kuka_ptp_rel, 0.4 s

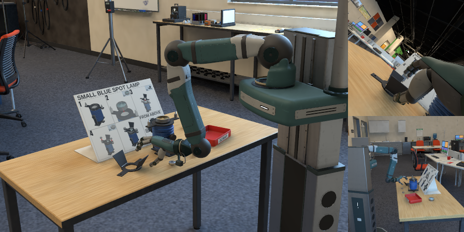R joints 45 88 112 -102 2, 411 -329 61, 52 -49 -70, 48 -52 71, 65, tips 15 8 124, 21 88 125, 4 87 125. Torso joints 815. Base. Camera 846 1191 745, -33 -89 -31, -94 35 -2

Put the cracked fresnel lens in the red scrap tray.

PTP_REL {A1 5.11, A2 -17.66, A3 15.88, A4 12.06, A5 -0.36}
GRIP(71.6)
